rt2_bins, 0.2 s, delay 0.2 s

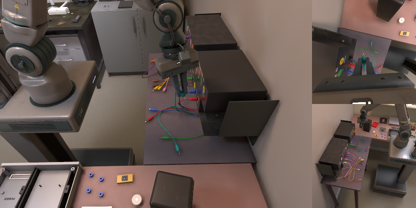R 531 -95 1040, 17 -13 -98, -93 -34 -12, 11. Base. Camera 477 -540 1427, -4 71 -70, 100 1 -4

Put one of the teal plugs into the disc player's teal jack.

0 122 170 128 126 131 172 255 128 128 128
